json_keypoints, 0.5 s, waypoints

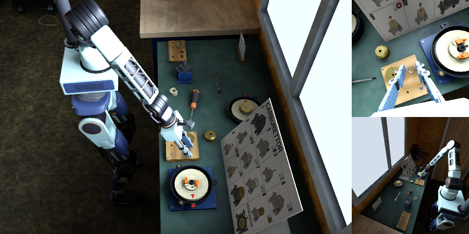R 362 -358 52, 39 -7 -92, -18 -98 0, 34. Camera 252 -1069 1160, 6 62 -78, 99 -10 -1
{"arm": {"points": [315.1, -348.7, 161.5, 367.3, -331.0, 51.5, 357.4, -384.4, 51.6]}}

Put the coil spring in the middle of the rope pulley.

{"arm": {"points": [315.1, -349.2, 158.8, 365.6, -340.1, 48.9, 360.1, -374.0, 49.0]}}
